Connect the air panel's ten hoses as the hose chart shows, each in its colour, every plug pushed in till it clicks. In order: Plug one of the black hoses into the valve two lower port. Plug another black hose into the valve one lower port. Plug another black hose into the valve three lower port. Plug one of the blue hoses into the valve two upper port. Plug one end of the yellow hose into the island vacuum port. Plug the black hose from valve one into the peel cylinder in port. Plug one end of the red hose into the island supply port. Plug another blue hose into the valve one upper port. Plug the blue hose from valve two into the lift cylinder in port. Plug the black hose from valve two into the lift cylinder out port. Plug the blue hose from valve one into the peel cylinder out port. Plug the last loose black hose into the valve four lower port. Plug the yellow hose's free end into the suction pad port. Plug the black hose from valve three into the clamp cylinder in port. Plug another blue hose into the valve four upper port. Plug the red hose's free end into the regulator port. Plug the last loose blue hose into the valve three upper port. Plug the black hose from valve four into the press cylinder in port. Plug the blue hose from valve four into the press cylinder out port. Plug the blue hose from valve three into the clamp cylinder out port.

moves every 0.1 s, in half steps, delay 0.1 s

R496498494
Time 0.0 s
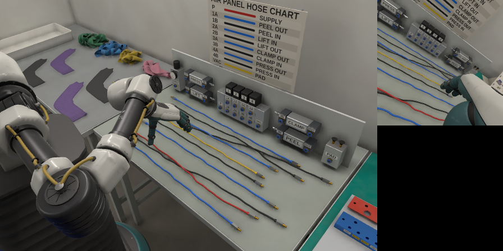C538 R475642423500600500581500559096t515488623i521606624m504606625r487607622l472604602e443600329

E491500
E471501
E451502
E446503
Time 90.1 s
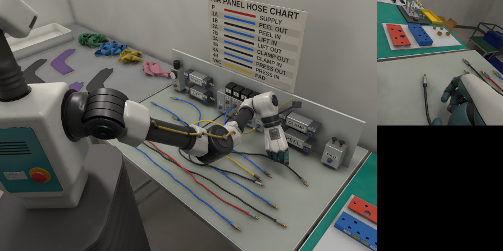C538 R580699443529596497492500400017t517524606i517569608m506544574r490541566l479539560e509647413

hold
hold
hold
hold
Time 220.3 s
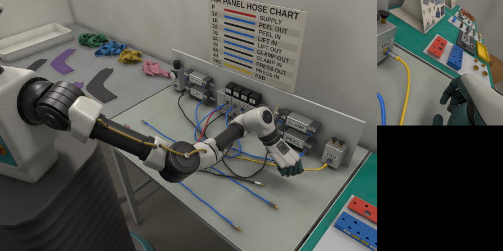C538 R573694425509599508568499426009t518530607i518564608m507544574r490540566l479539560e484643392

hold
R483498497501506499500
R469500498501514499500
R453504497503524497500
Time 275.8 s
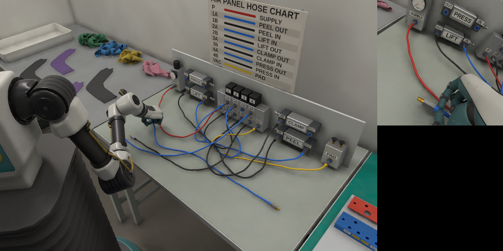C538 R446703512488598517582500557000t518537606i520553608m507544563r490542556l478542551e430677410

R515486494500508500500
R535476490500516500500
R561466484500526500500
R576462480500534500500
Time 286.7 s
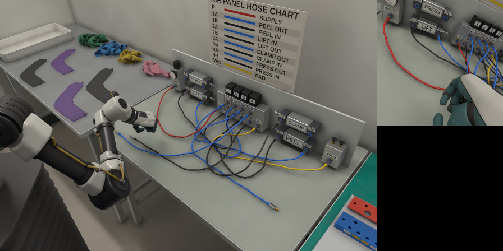C538 R441694490490598519589500546007t518531607i518563608m506544574r490540566l478539559e426668390

R444540510500474500500
R461532505500482500500
R479518502
hold
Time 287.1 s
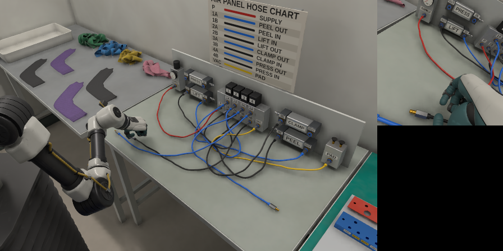C538 R430702493487598516579500562007t518531607i518563608m506544574r490540566l478539559e414674389

R497500499502500499500
hold
R497500497
R497512497
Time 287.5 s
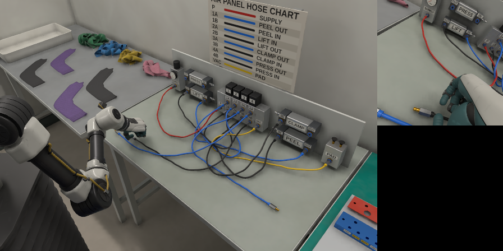C538 R429703493487598516578500563007t518531607i518563608m506544574r490540566l478539559e413675389

R495534498
R496544500
R497536499
R499522498
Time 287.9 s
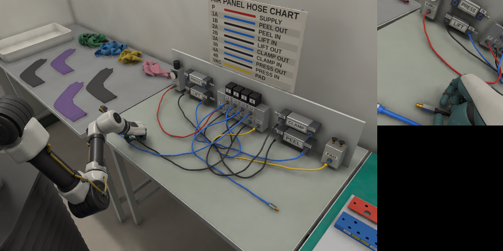C538 R429709493487598516578500563007t518531607i518563608m506544574r490540566l478539559e411675388

hold
Rt500505500i501495500
hold
hold
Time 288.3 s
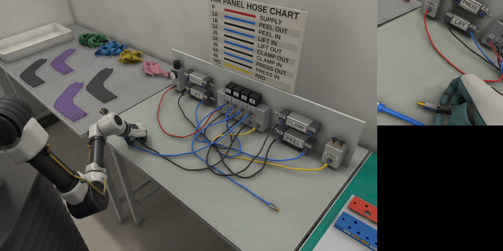C538 R429710493487598517578500563007t518531606i518562608m506544574r490540566l478539559e411675388

R498510496499500498500t499500500i500495500
R499510498t500499500i500495500
Ri500495500
Ri501495500
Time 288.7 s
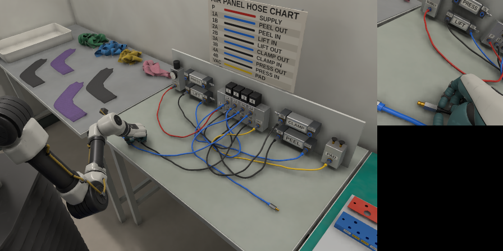C538 R429710493487598516578500563004t518531606i519556608m506544575r490540566l478539559e411676388

Ri501495500
Ri500498500
Rt500510496i501492495m500500498r500501499l501500499
Rt501520490i503485488m500500497r500500497l501500497
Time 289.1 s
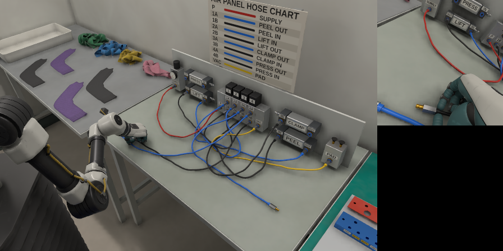C538 R429710493487598516578500563003t518531606i519552608m506544575r490540566l478539559e411675388

Rt503526485i505479483m500500497
R500504500t503525485m500500497r500500497
R500496500m500500497r500500497l501500497
R501486502t502525485i505480484m500500497
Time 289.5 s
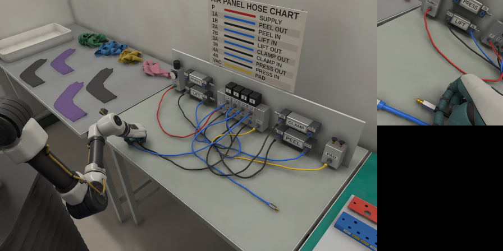C538 R428711493487598516578500563000t519535605i520550607m506544571r490540563l479539557e411676388

R500474500i505479482m500500497r500500497
R497464499t502523485i505480483m500500497r500500497l500500498
R495462498t502520488i504482486m500500497l500500498
R495470498t501515491i503486490m500500497r500501497l500501498
